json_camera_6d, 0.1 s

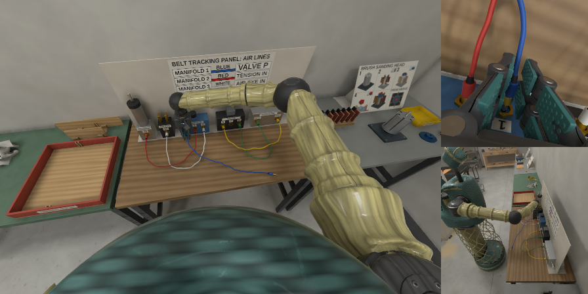R -194 -70 952, 0 60 80, -99 12 -9, 13. Base. Head -3 53. Camera 783, 0 -60 -80
{"arm": {"position": [-0.194, -0.070, 0.952], "rotation": [0.155, 0.790, -0.593, -0.988, 0.124, -0.094], "gripper": 0.013}, "base": [0.000, 0.000, 0.000], "head": [-0.049, 0.924]}

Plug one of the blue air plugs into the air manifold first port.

{"arm": {"position": [-0.195, -0.075, 0.955], "rotation": [0.154, 0.791, -0.592, -0.988, 0.123, -0.093], "gripper": 0.000}, "base": [0.000, 0.000, 0.000], "head": [-0.048, 0.924]}
